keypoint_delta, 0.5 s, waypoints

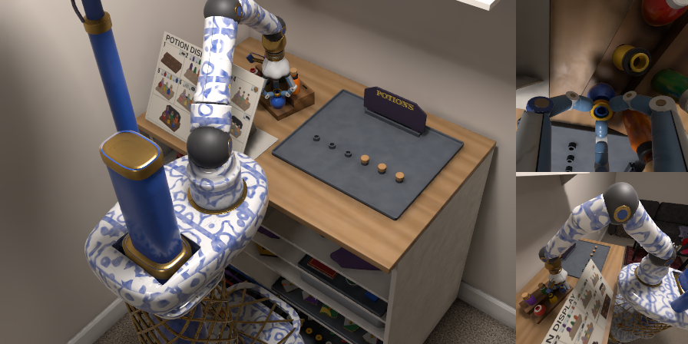R -32 1339 1677, 0 100 2, 85 -1 53, 26, tips 0 -22 131, 18 9 131, -18 10 131. Base. Camera 1409, -5 71 70, 100 7 0

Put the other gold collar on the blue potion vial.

R500512499513500509488501493t500504498i495497498m505496497 B500500500
